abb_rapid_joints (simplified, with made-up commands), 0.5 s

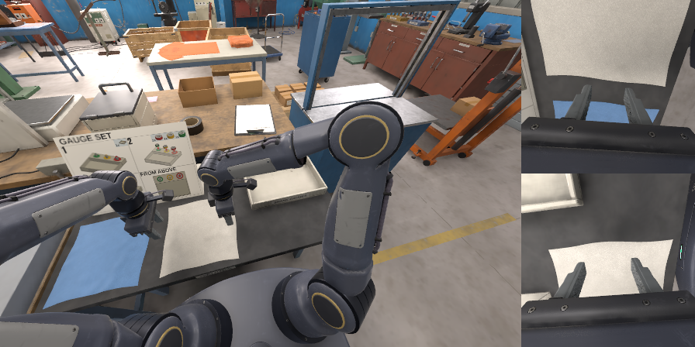R joints -24 34 23 105 -31 62 -26, 355 21 887, 0 -1 -100, -100 1 0, 65. L joints -12 7 -12 119 -23 56 -76, 352 248 888, 0 0 -100, -100 0 0, 47. Torso joints 416. Base. Camera 47 -17 1426, 63 -15 -76, -23 -97 0
T_ROB_R: MoveAbsJ [-24.2,33.8,22.5,105.3,-30.6,62.0,-25.5], v10, fine, tool0;
T_ROB_R: g_MoveTo 65.3;
T_ROB_L: MoveAbsJ [-12.3,6.9,-11.8,119.4,-22.6,56.4,-76.2], v10, fine, tool0;
T_ROB_L: g_MoveTo 46.9;
Set_torso [415.9];
Set_base [0.0,0.0,0.0];

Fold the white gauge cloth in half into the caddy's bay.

T_ROB_R: MoveAbsJ [-24.6,35.0,22.2,106.8,-31.5,59.3,-24.4], v40, fine, tool0;
T_ROB_L: MoveAbsJ [-11.6,8.4,-12.1,120.7,-23.0,53.4,-76.6], v30, fine, tool0;
Set_base [0.0,-0.1,0.0];
